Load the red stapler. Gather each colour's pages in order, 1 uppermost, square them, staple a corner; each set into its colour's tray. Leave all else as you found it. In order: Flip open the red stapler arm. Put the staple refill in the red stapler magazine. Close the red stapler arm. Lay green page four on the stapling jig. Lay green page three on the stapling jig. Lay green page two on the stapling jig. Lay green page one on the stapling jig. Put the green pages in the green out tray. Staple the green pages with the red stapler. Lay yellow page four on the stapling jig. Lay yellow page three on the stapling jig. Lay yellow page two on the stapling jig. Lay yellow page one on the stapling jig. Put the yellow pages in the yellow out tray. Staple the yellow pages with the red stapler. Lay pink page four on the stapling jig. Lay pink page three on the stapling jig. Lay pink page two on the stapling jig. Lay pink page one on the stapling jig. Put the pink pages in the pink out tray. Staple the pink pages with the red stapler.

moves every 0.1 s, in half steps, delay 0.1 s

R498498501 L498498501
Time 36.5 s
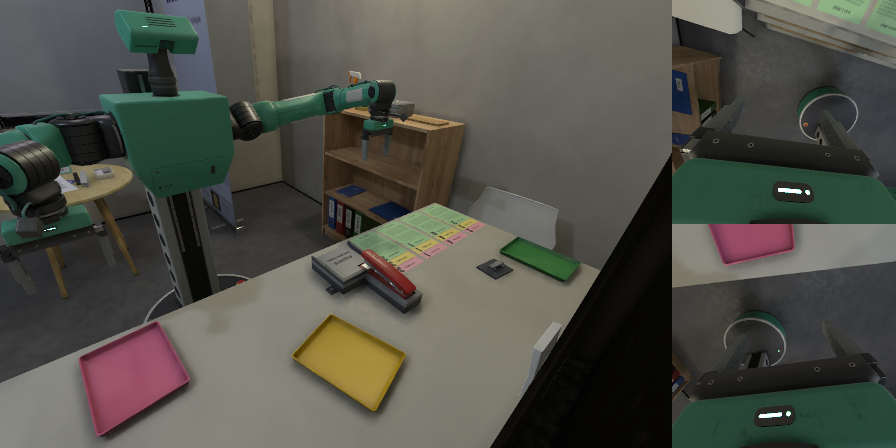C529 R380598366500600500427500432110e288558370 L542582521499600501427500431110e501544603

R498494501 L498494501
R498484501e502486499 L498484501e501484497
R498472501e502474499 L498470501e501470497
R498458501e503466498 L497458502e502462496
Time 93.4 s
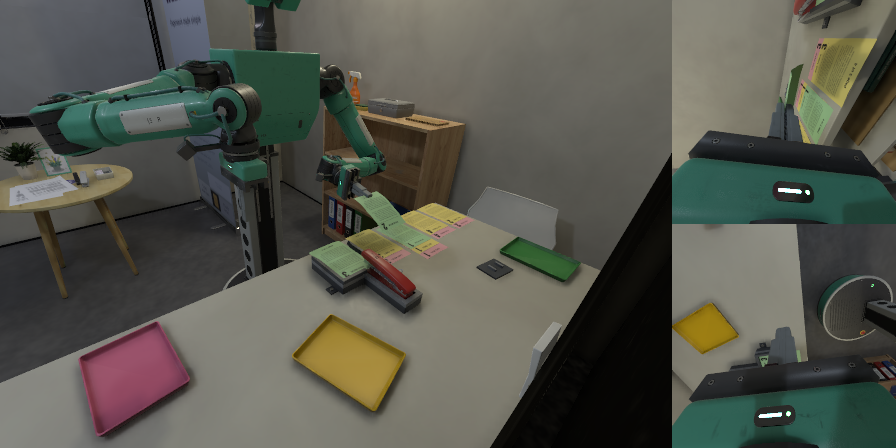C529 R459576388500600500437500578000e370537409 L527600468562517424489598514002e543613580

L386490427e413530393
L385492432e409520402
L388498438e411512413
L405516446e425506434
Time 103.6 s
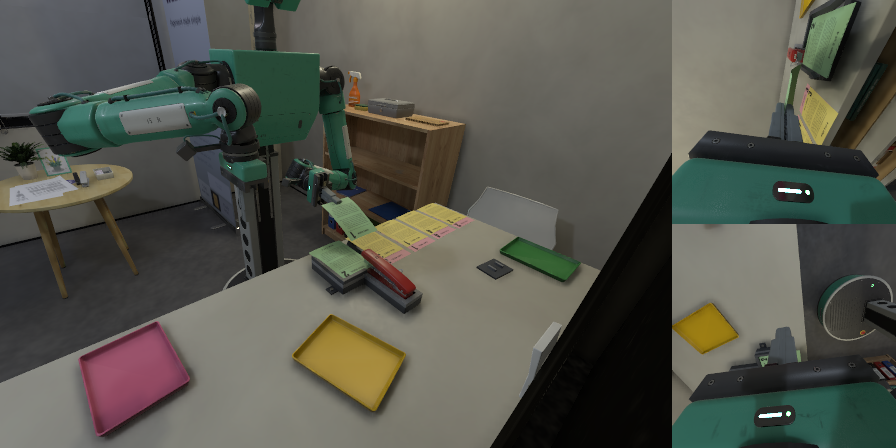C529 R459577388500600500437500578000e370537409 L505599453562517424489598514002e515622570

L430530459e450498457
L460548470e472496479
L489554476504500502500e489498488
L509550476508500507500
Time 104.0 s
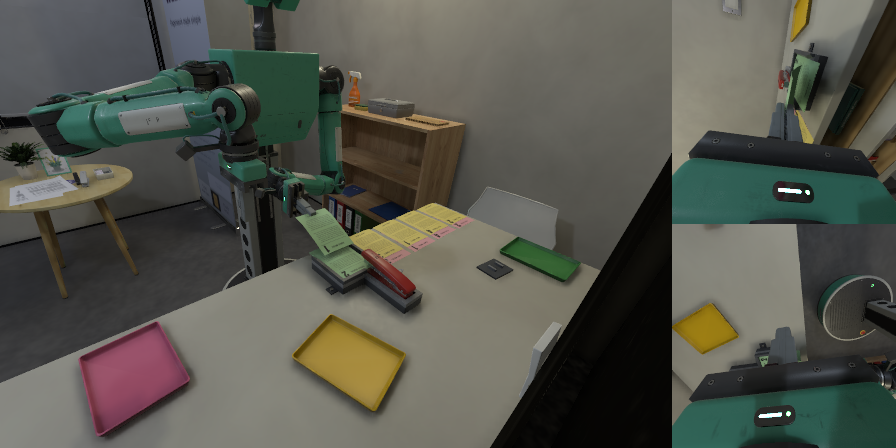C529 R459576388500600500437500578000e371537409 L489605443562517424489599513002e503622561

L526536469513502511500
L536522458516502516500
L540510456520500519500
L538504457523500519500
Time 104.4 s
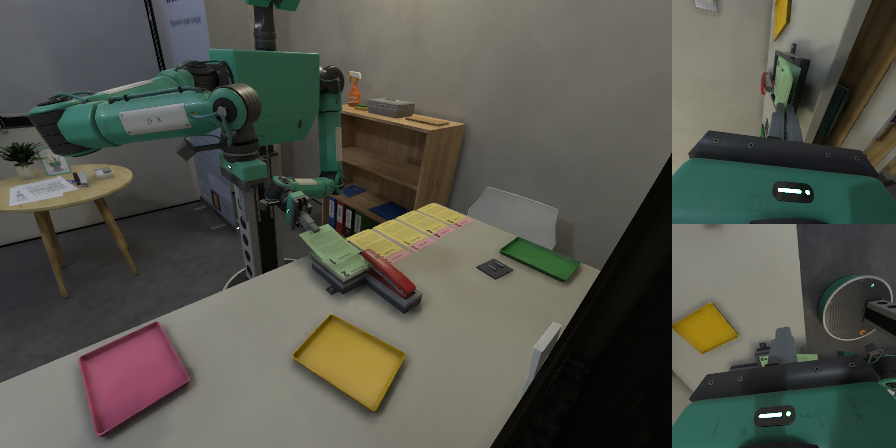C529 R459576388500600500437500578000e371537409 L495614434560531426480595524002e502620554

L533500465523500519500e503482450
L527498471522500518500e517478449
L519498480516500512500e523480457
L510498490509500508500e520486470
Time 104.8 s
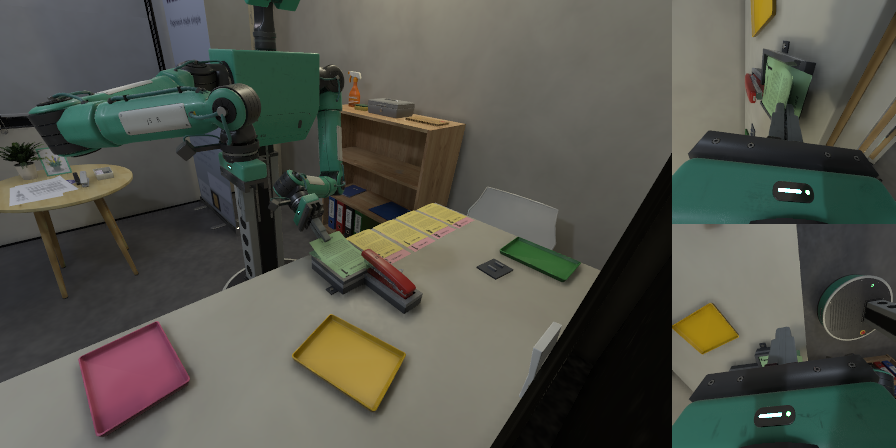C529 R459576388500600500437500578000e370537409 L501615426554551433468586540002e505616544

L505496497e512492484
L503496501501500502500
hold
hold
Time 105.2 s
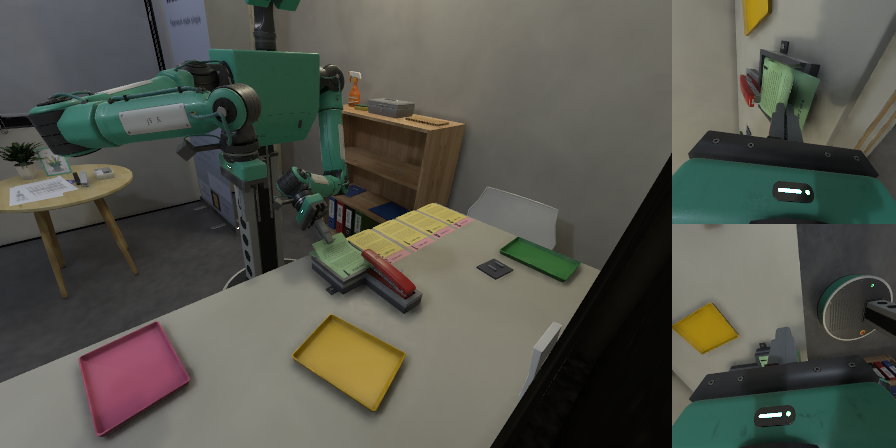C529 R459576388500600500437500578000e370537409 L502614425553554435466584542002e507615542

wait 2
L502498503
hold
L502498503
hold
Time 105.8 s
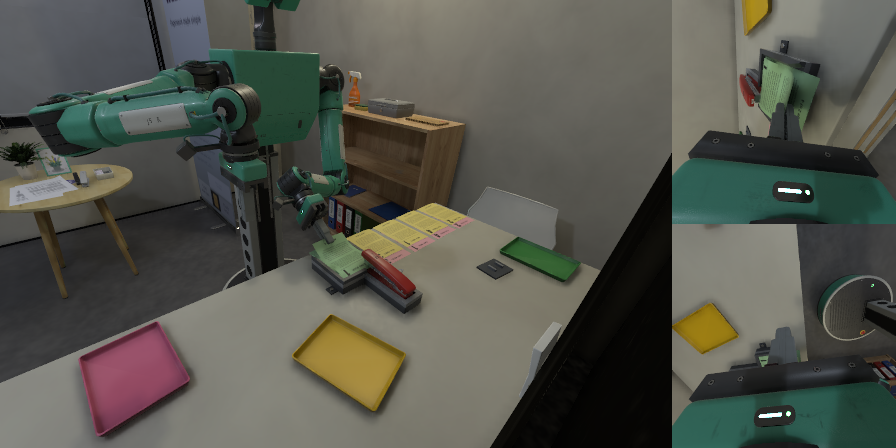C529 R459576388500600500437500578000e370537409 L502614425553554435466584542002e507615542

hold
hold
L501498502500500500512
hold
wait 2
